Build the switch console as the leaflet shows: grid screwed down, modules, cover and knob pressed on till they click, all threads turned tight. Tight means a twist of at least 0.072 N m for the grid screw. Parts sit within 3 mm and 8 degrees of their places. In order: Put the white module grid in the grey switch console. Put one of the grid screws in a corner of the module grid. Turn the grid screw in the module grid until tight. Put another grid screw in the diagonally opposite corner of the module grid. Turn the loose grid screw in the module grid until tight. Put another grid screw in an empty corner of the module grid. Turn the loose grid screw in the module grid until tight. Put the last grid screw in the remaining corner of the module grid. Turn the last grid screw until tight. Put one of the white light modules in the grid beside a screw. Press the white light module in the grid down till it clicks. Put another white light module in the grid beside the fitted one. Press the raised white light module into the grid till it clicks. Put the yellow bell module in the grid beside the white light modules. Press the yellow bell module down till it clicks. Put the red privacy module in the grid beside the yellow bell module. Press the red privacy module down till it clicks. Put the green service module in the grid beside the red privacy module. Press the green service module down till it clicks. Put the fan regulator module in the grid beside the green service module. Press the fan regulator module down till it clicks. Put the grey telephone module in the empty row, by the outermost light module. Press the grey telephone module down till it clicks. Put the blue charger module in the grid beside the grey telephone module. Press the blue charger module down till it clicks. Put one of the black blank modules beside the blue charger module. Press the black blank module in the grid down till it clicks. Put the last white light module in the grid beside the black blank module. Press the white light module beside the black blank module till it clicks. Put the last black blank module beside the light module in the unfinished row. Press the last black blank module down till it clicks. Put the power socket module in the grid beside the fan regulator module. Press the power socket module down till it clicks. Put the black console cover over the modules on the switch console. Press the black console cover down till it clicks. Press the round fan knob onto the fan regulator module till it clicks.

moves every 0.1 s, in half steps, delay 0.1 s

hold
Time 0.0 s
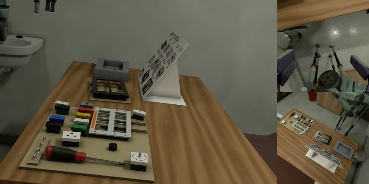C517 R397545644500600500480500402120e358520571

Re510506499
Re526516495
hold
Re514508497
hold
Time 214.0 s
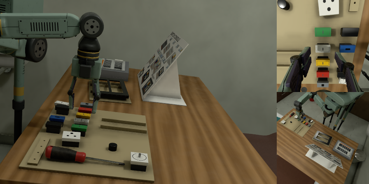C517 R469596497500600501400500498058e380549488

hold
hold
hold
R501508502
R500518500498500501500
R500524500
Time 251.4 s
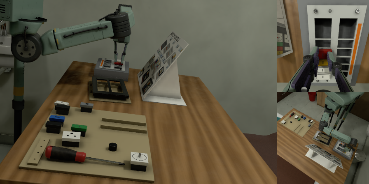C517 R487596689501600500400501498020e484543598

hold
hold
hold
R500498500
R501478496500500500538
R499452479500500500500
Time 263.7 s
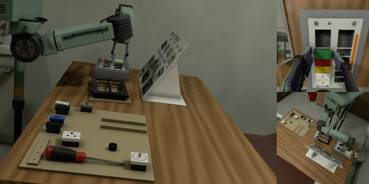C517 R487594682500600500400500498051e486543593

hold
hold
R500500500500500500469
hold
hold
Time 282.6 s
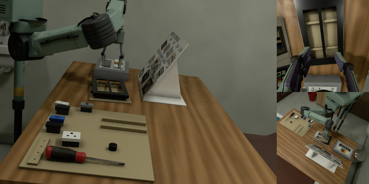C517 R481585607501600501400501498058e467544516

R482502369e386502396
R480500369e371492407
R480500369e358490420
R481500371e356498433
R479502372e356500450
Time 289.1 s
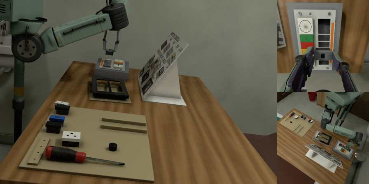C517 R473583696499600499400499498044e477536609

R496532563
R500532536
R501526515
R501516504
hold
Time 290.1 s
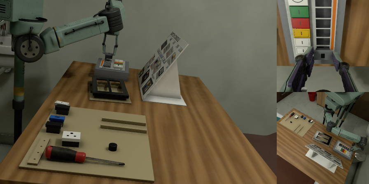C517 R472592707500600500400500498044e475541617

R500516500
R500514500
R500514500
R500514500
R500514500
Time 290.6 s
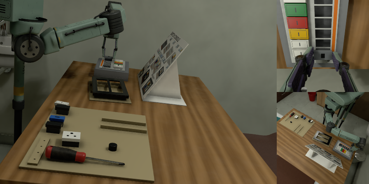C517 R472595707500600500400500498044e476542617

hold
R500508500
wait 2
R500504500500500500510
R500504500500500500507
hold
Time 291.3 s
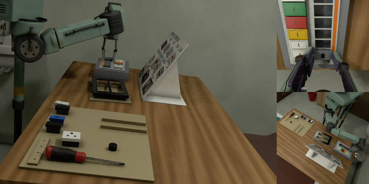C517 R472597707500600500400500498047e476543617

hold
R502494499
R500484500
R500482500
R500486500
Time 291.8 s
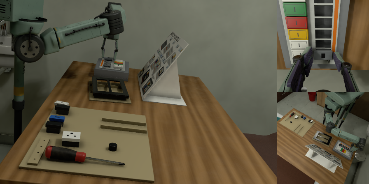C517 R472595707500600500400500498051e476542617

hold
hold
R498500501500500500469
hold
hold
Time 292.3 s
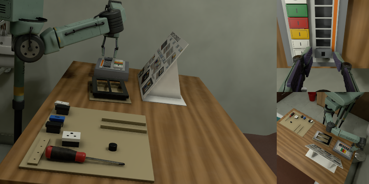C517 R472594707500600500400500498045e476542617

hold
hold
hold
hold
R500508500
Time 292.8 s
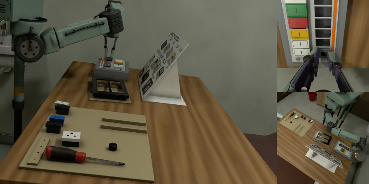C517 R472594707500600500400500498020e476542617

R500516500
R502520499
R502520499
R502524499
R502524499
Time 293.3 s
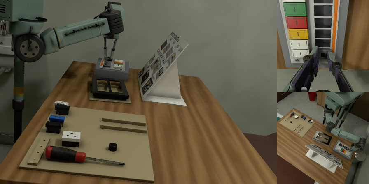C517 R472596707500600501400500498020e476543617

R502518499
hold
hold
R502498499
R502478495498500501538
R504450475500500500500
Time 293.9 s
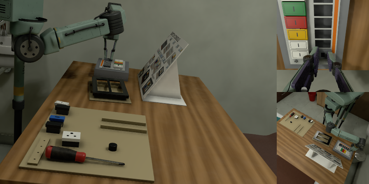C517 R473594706500600500400500498022e476542617

R505438447
R510452412
R512474382
R513488366
R511494367
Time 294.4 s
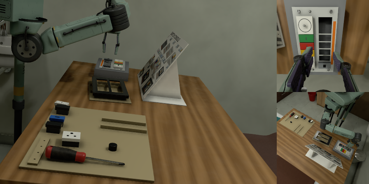C517 R475585683501600501400501498058e483535593

R511500367
R511502365
R508502364e499508369
R506500365e492514372
R506500365
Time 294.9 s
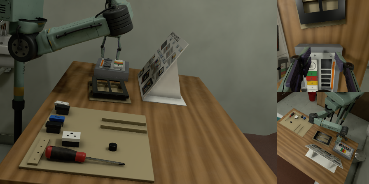C517 R477585645501600501400501498058e484535558

R506500365
R504502365
R502500364
R499500369
R500500365
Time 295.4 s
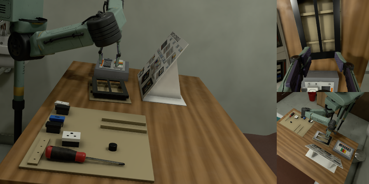C517 R478585613501600501400501498058e473541524

R497500363e405514385
R496500366e391508394
R492500367e376500405
R492500365e360496413
R487500365e354498427
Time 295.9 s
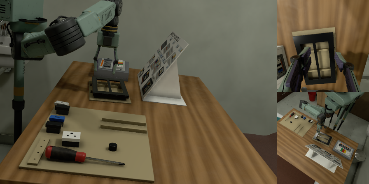C517 R476585578500600501400501498058e443544496

R483500366e351498443
R481500365e345490460
R478500370e355492478
R474500369e359498489
R471500368498500501500e365494502
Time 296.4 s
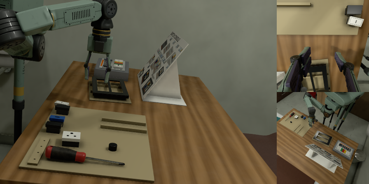C517 R471585544500600501400500498058e403544486

R466498370e375494511
R459500375e383490521
R451504375e390500525
R447508383e403496531
R447518396e417506529
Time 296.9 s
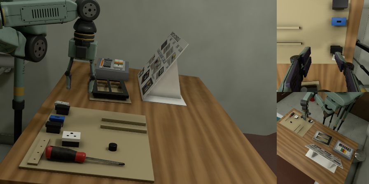C517 R459586511500600501400500498058e372544492

R451528413e435522520
R461542437e453532512
R474548460
R487540481
R496528493
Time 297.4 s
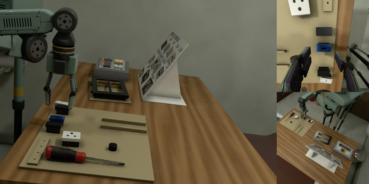C517 R450595497500600501400500498058e361551495

R499516498
hold
hold
hold
R501508502
R501518502
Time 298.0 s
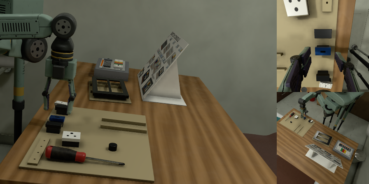C517 R450599497500600500400500498058e361552495

R500524500
R499522498
R500518500
R500516500
hold
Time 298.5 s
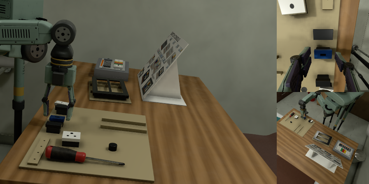C517 R450603496500600500400500498058e360555494

hold
hold
R500500500500500500475
hold
hold
hold
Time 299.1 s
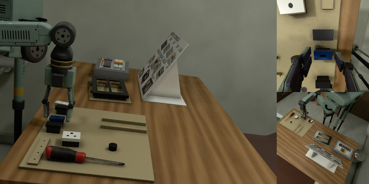C517 R450604496500600500400500498050e360555494

hold
hold
hold
hold
hold
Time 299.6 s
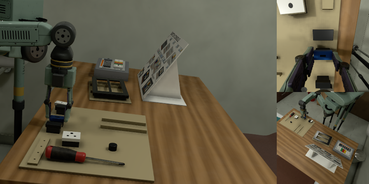C517 R450604496500600500400500498044e360555494

hold
R500482500
R501460502
R507434508
R516418522
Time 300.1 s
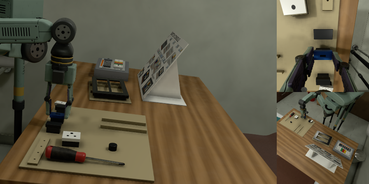C517 R450598497500600500400500498044e361551495

R537420551
R553440581
R561462604e575440491
R559480615e578444494
R549494618e583466490
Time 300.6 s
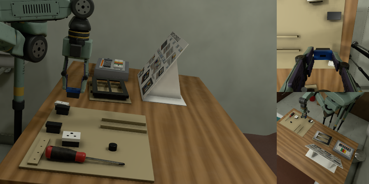C517 R462582515500600499400500498044e378536493

R544500622e596488484
R537502627e605494487
R534502628e616496492
R528502630e626502499
R524502631e635500511
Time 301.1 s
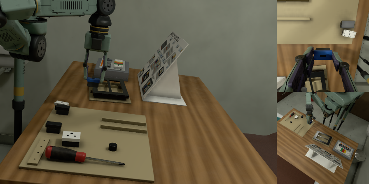C517 R472582548500600500400500498044e407533491

R519500629e637502523
R516500632e648510536
R514500633e647508551
R513502629e635500566
R508500628e631506580
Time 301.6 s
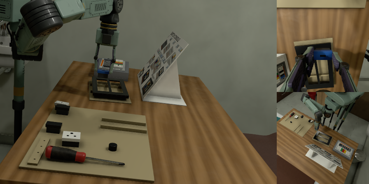C517 R477582585499600499400499498044e444532503

R507500631e625506592
R503502632e619512605
R503502632e600504613
R501502631e590512621
R499500633e575504626
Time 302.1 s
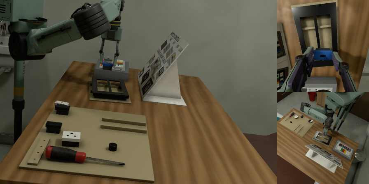C517 R478582616499600499400499498044e473534531

R498500630e558504626
R496500630e551514630
R494502629e536510629
R494502631e521500628
R492500632e506496629
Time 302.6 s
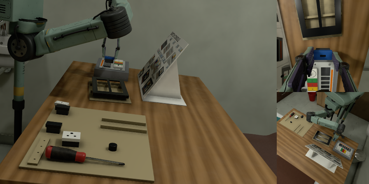C517 R477582651499600499400499498044e485535566

R494500629
R492502632
R491504628
R490510618
R493516602
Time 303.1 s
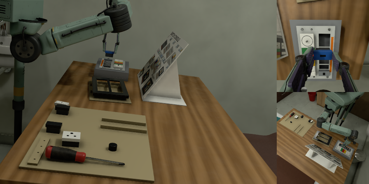C517 R474582685499600499400499498044e481536599

R496524580
R497530558
R500530532
R504526511
R505516502
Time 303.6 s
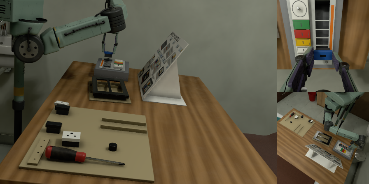C517 R472588701500600500400500498044e478540611

hold
hold
hold
R499510498
R499518498
R500520500
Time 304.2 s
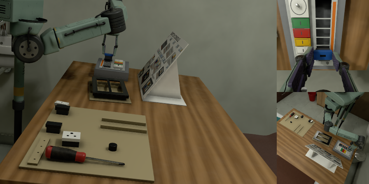C517 R472591701500600500400500498044e479541611

R500516500
R500514500
R500514500
R500514500
R500514500
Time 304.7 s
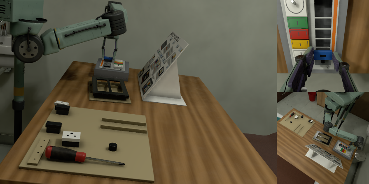C517 R472595701500600500400500498044e479542611

R500512500
hold
hold
R500504500500500500510
R500504500500500500507
